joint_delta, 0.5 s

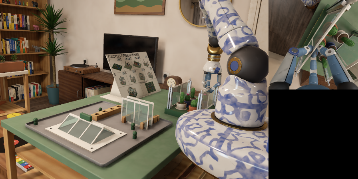R joints 30 41 -43 102 35 52 -90, 284 -410 138, 1 1 -100, 100 2 1, 0, tips 0 -9 146, 4 4 146, -6 4 145. Torso joints 589. Base. Camera -59 727 410, 56 -79 -25, -80 -59 6

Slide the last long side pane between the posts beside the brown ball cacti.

R505506507504506489495500t500499500i501500500m499500500 B500500500
